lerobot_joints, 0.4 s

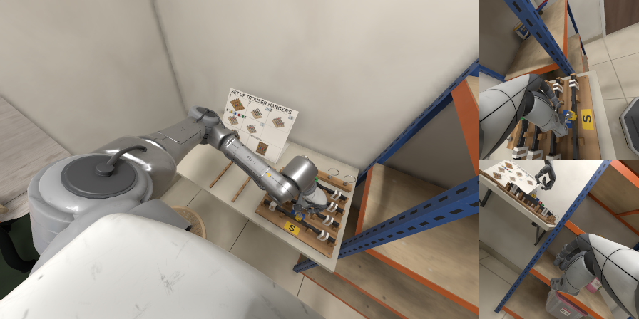R joints -2 59 -116 91 -83 -95 149, 98 -329 812, 49 5 -87, 87 7 50, 26, tips 15 30 134, 25 71 135, 6 72 136, -11 72 131. L joints 59 36 -86 126 38 -65 46, 443 -30 1000, -7 15 -99, -46 87 16, 6, tips 17 -35 122, 18 -67 124, 7 -47 80, -11 -43 71. Torso joints 900. Base. Head 33 51. Camera 117 41 1593, 53 34 -78, 55 -84 0
{"right_j1.pos": -1.6, "right_j2.pos": 58.9, "right_j3.pos": -116.1, "right_j4.pos": 91.2, "right_j5.pos": -83.4, "right_j6.pos": -95.0, "right_j7.pos": 148.6, "right_grip.pos": 25, "right_thumb_x.pos": 15.1, "right_thumb_y.pos": 29.6, "right_thumb_z.pos": 134.1, "right_index_x.pos": 25.1, "right_index_y.pos": 71.2, "right_index_z.pos": 135.3, "right_middle_x.pos": 6.5, "right_middle_y.pos": 71.6, "right_middle_z.pos": 135.5, "right_ring_x.pos": -11.1, "right_ring_y.pos": 72.1, "right_ring_z.pos": 131.2, "left_j1.pos": 58.6, "left_j2.pos": 36.2, "left_j3.pos": -85.9, "left_j4.pos": 126.3, "left_j5.pos": 37.8, "left_j6.pos": -65.0, "left_j7.pos": 46.0, "left_grip.pos": 5, "left_thumb_x.pos": 17.1, "left_thumb_y.pos": -35.1, "left_thumb_z.pos": 122.3, "left_index_x.pos": 18.3, "left_index_y.pos": -66.8, "left_index_z.pos": 123.6, "left_middle_x.pos": 7.0, "left_middle_y.pos": -46.9, "left_middle_z.pos": 80.2, "left_ring_x.pos": -10.9, "left_ring_y.pos": -43.3, "left_ring_z.pos": 71.0, "t1.pos": 900.0, "forward.pos": 0.0, "left.pos": 0.0, "turn_left.pos": 0.0, "pan.pos": 33.1, "tilt.pos": 50.9}

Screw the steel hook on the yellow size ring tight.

{"right_j1.pos": -1.7, "right_j2.pos": 58.9, "right_j3.pos": -116.2, "right_j4.pos": 91.2, "right_j5.pos": -83.5, "right_j6.pos": -95.0, "right_j7.pos": 148.7, "right_grip.pos": 25, "right_thumb_x.pos": 15.3, "right_thumb_y.pos": 30.1, "right_thumb_z.pos": 134.2, "right_index_x.pos": 25.1, "right_index_y.pos": 71.2, "right_index_z.pos": 135.3, "right_middle_x.pos": 6.4, "right_middle_y.pos": 71.6, "right_middle_z.pos": 135.5, "right_ring_x.pos": -11.1, "right_ring_y.pos": 72.1, "right_ring_z.pos": 131.2, "left_j1.pos": 76.6, "left_j2.pos": 35.6, "left_j3.pos": -94.7, "left_j4.pos": 118.1, "left_j5.pos": 80.8, "left_j6.pos": -44.6, "left_j7.pos": -19.9, "left_grip.pos": 6, "left_thumb_x.pos": 16.9, "left_thumb_y.pos": -34.8, "left_thumb_z.pos": 122.1, "left_index_x.pos": 18.3, "left_index_y.pos": -66.4, "left_index_z.pos": 123.4, "left_middle_x.pos": 6.2, "left_middle_y.pos": -46.7, "left_middle_z.pos": 79.6, "left_ring_x.pos": -10.9, "left_ring_y.pos": -43.6, "left_ring_z.pos": 70.6, "t1.pos": 899.9, "forward.pos": -0.1, "left.pos": 0.0, "turn_left.pos": 0.0, "pan.pos": 33.1, "tilt.pos": 50.9}
